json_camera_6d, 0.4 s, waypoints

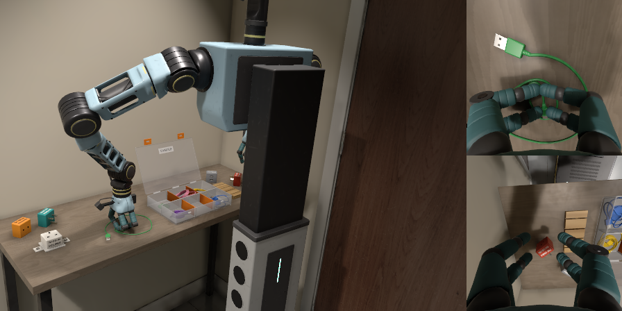R 72 21 1702, -8 94 32, -74 16 -65, 40, tips 19 -28 131, 19 28 131, -19 28 131, -19 -28 131. L -379 254 1358, -8 94 33, -66 -30 69, 0, tips 19 1 108, 19 -12 108, -19 -10 109, -19 10 109. Base. Camera 1465, 8 -94 -33
{"right": {"position": [0.072, 0.021, 1.702], "rotation": [0.666, 0.294, -0.686, -0.741, 0.160, -0.652], "gripper": 0.040, "thumb": [0.019, -0.028, 0.131], "index": [0.019, 0.028, 0.131], "middle": [-0.019, 0.028, 0.131], "ring": [-0.019, -0.028, 0.131]}, "left": {"position": [-0.379, 0.254, 1.358], "rotation": [-0.751, 0.161, -0.641, -0.655, -0.305, 0.691], "gripper": 0.000, "thumb": [0.019, 0.001, 0.108], "index": [0.019, -0.012, 0.108], "middle": [-0.019, -0.010, 0.109], "ring": [-0.019, 0.010, 0.109]}, "base": [0.000, 0.000, 0.000]}

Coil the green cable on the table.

{"right": {"position": [0.072, 0.021, 1.703], "rotation": [0.667, 0.300, -0.682, -0.740, 0.161, -0.653], "gripper": 0.040, "thumb": [0.019, -0.028, 0.131], "index": [0.019, 0.028, 0.132], "middle": [-0.019, 0.028, 0.131], "ring": [-0.019, -0.028, 0.131]}, "left": {"position": [-0.377, 0.257, 1.357], "rotation": [-0.972, -0.152, 0.178, 0.218, -0.304, 0.927], "gripper": 0.000, "thumb": [0.019, 0.000, 0.107], "index": [0.019, -0.010, 0.107], "middle": [-0.019, -0.005, 0.106], "ring": [-0.019, 0.005, 0.106]}, "base": [0.000, 0.000, 0.000]}
